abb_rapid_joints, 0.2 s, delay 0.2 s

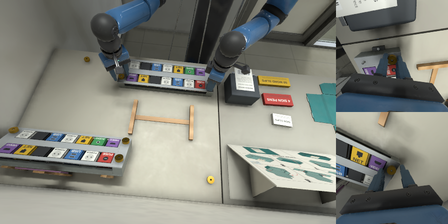R joints 1 -1 110 0 -109 122, 422 -221 67, 0 0 -100, 84 -54 0, 44. L joints -20 -21 125 0 -105 -69, 290 139 57, 0 0 -100, 100 2 0, 25. Torso joints 723. Base. Camera 737 106 644, -39 -12 -91, -42 91 6
T_ROB_R: MoveAbsJ [0.8,-1.0,109.8,-0.1,-109.1,122.1], vmax, fine, tool0;
T_ROB_R: g_MoveTo 44.3;
T_ROB_L: MoveAbsJ [-19.9,-20.5,125.4,0.0,-105.0,-69.1], vmax, fine, tool0;
T_ROB_L: g_MoveTo 25.0;
Set_torso [722.8];
Set_base [0.0,0.0,0.0];

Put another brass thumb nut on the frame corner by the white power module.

T_ROB_R: MoveAbsJ [9.3,-0.9,112.7,-0.2,-112.0,92.8], vmax, fine, tool0;
T_ROB_L: MoveAbsJ [-19.5,-20.6,125.4,0.1,-105.0,-70.1], vmax, fine, tool0;
T_ROB_L: g_MoveTo 13.5;
Set_base [-0.1,0.2,0.0];
